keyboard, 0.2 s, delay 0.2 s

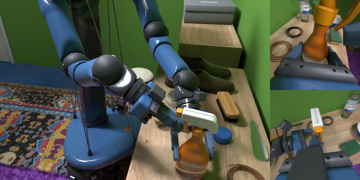R 108 399 455, 79 55 -27, -32 0 -95, 0. L 151 488 437, -1 47 -88, -100 2 3, 79. Camera 564, 0 54 84, 100 0 0

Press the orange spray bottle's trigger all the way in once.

R> a4 f1 w2 L> d1 r2 j1 x10
